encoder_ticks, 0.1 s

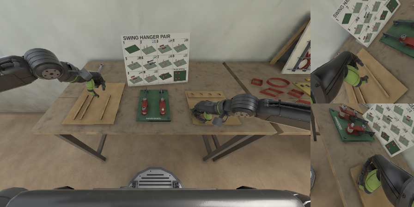R joints 107 74 -123 131 64 -41 30, 388 -222 -3, 0 -1 -100, 80 60 -1, 5, tips 18 32 106, 18 60 108, 7 43 70, -10 40 63, -21 39 57. L joints 126 68 -121 119 80 -56 40, 465 266 114, 0 0 -100, -97 26 0, 22, tips 15 -21 124, 15 -72 125, 7 -44 74, -10 -40 66, -21 -39 59. Torso joints 327. Base. Head 0 50. Camera 98 0 461, 64 0 -77, 0 -100 0
3268,2889,644,3538,2779,1583,2387,5,18,32,106,18,60,108,7,43,70,-10,40,63,-21,39,57,3478,2826,672,3404,2953,1411,2499,22,15,-21,124,15,-72,125,7,-44,74,-10,-40,66,-21,-39,59,327,0,0,2048,2047,2616

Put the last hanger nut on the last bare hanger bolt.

3284,2893,653,3542,2805,1568,2374,0,18,35,105,19,56,106,7,43,67,-10,41,61,-21,39,54,3478,2826,671,3404,2953,1411,2499,21,15,-21,124,15,-72,125,7,-44,74,-10,-40,66,-21,-39,59,327,0,0,2048,2047,2616
